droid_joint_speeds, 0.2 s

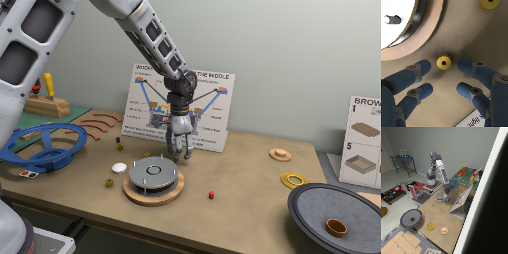R joints 28 32 107 0 41 -68, 778 -251 38, 0 0 -100, 77 64 0, 34, tips 18 -25 146, 18 25 147, -18 25 146, -18 -25 146. Torso joints 330. Base. Camera 108 -455 488, 87 21 -45, 26 -96 5

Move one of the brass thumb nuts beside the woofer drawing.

[0.01, 0.10, 0.01, 0.03, -0.11, -0.04, 0.73, 0.000, 0.000, 0.000, 0.000, 0.000, 0.000, 0.000, 0.000, 0.000, 0.000, 0.000, 0.000, 0.000, 0.000, 0.000, 0.00]
